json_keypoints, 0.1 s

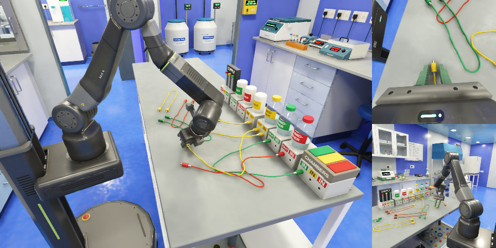R 428 -184 21, -5 56 -83, 100 8 0, 26. Base. Camera 125 -812 547, 37 77 -53, 90 -44 -2
{"arm": {"points": [434.0, -251.8, 120.3, 405.2, -186.4, 21.2, 451.1, -182.6, 21.1]}, "base": [0.0, 0.0, 0.000]}

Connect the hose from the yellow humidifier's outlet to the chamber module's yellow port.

{"arm": {"points": [434.1, -251.4, 116.7, 405.4, -186.2, 17.4, 451.3, -182.4, 17.3]}}
